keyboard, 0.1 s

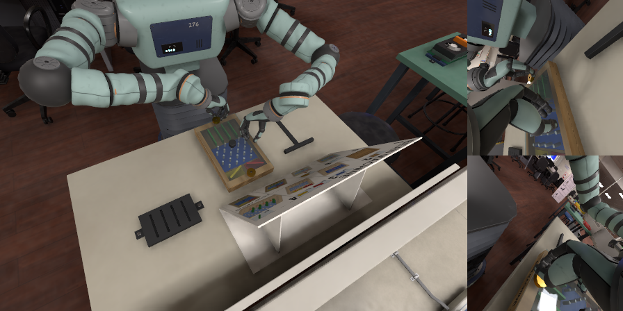R -31 604 562, 0 100 2, 90 -1 45, 0, tips 22 39 100, 18 44 104, 3 51 105. L 83 604 476, -9 93 -35, 87 -10 -49, 14, tips 12 -26 105, 17 -53 106, 4 -52 105. Base. Camera 653, 4 83 56, 100 -4 0

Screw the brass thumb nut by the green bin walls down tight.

R> z8 thumb -2 -13 3 index 0 13 3 middle -1 9 1 L> z2
